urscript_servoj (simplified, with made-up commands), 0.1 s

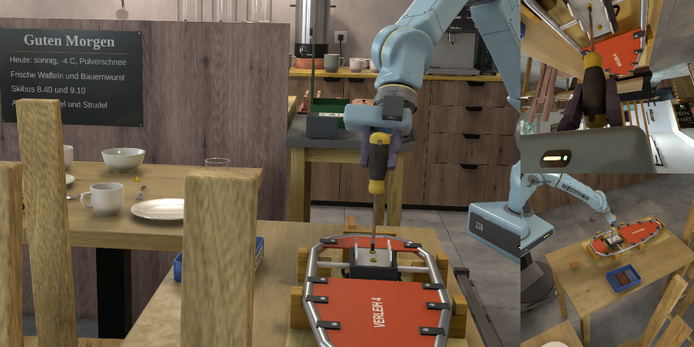R joints -12 33 23 91 -4 35 -45, 587 334 213, 28 45 -85, -87 50 -2, 31. Torso joints 485. Base. Camera 1077 1417 445, -25 -95 -21, -97 25 2
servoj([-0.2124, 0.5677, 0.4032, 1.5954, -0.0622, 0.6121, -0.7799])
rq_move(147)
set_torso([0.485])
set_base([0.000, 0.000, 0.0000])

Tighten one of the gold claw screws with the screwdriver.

servoj([-0.3287, 0.5477, 0.2663, 1.6133, -0.0699, 0.5606, -0.5679])
rq_move(255)
set_base([0.000, 0.000, -0.0002])
